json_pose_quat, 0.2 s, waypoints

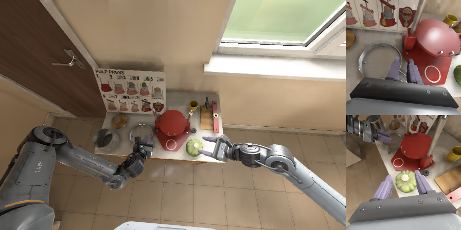R 344 -140 177, 26 70 -67, 94 -34 0, 60. L 378 152 87, 75 -10 -66, -14 -99 0, 23. Base. Head 4 66. Camera 220 4 802, 41 3 -91, 7 -100 0
{"right": {"position": [0.344, -0.140, 0.177], "rotation": [0.232, -0.747, -0.525, -0.334], "gripper": 0.060}, "left": {"position": [0.378, 0.152, 0.087], "rotation": [0.027, 0.908, -0.064, 0.414], "gripper": 0.023}, "base": [0.000, 0.000, 0.000], "head": [0.070, 1.151]}

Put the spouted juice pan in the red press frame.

{"right": {"position": [0.343, -0.140, 0.177]}, "left": {"position": [0.394, 0.151, 0.061], "rotation": [0.029, 0.908, -0.058, 0.415]}}
